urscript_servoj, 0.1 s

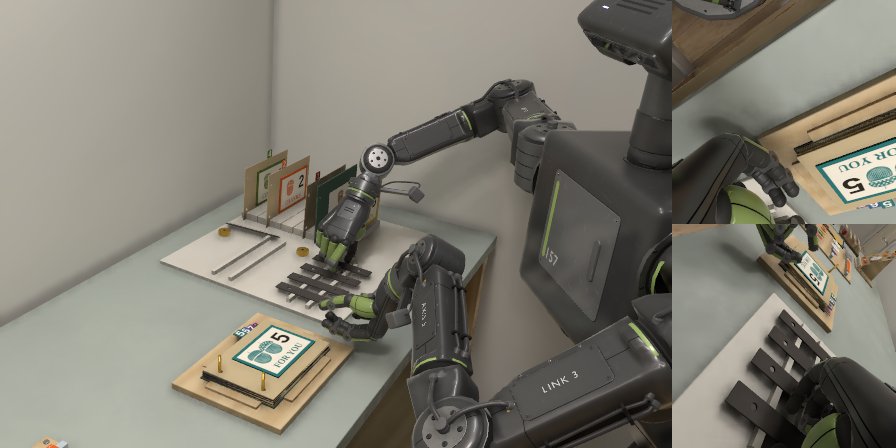R joints 86 107 -110 111 117 -41 -70, 309 -450 862, 10 -7 -99, 62 78 1, 16, tips 17 25 106, 17 68 107, 6 44 74, -10 40 66, -21 39 60. L joints 53 -2 -83 108 24 -81 -107, 375 -204 919, 79 -57 -23, 33 7 94, 15, tips 16 -32 125, 24 -62 125, 6 -61 126, -10 -40 64, -22 -39 57. Torso joints 417. Base. Camera 567 738 1528, -18 -89 -42, -98 17 7
servoj([1.4951, 1.8654, -1.9149, 1.9307, 2.0399, -0.7133, -1.2209]) # right
rq_move(212) # right
set_thumb([0.017, 0.025, 0.106]) # right
set_index([0.017, 0.068, 0.107]) # right
set_middle([0.006, 0.044, 0.074]) # right
set_ring([-0.010, 0.040, 0.066]) # right
set_little([-0.021, 0.039, 0.060]) # right
servoj([0.9267, -0.0430, -1.4459, 1.8893, 0.4116, -1.4222, -1.8749]) # left
rq_move(216) # left
set_thumb([0.016, -0.032, 0.125]) # left
set_index([0.024, -0.062, 0.125]) # left
set_middle([0.006, -0.061, 0.126]) # left
set_ring([-0.010, -0.040, 0.064]) # left
set_little([-0.022, -0.039, 0.057]) # left
set_torso([0.417])
set_base([0.000, 0.000, 0.0000])

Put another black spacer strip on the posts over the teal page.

servoj([1.5149, 1.8692, -1.9244, 1.9336, 2.0288, -0.7231, -1.2105]) # right
set_thumb([0.017, 0.024, 0.106]) # right
set_index([0.017, 0.069, 0.107]) # right
set_middle([0.006, 0.044, 0.075]) # right
set_ring([-0.010, 0.040, 0.067]) # right
servoj([0.9162, -0.0224, -1.4955, 1.9706, 0.3364, -1.4671, -1.8334]) # left
set_thumb([0.015, -0.032, 0.124]) # left
set_index([0.023, -0.062, 0.125]) # left
set_ring([-0.010, -0.040, 0.066]) # left
set_little([-0.021, -0.040, 0.058]) # left
set_torso([0.416])
set_base([0.000, 0.000, 0.0001])
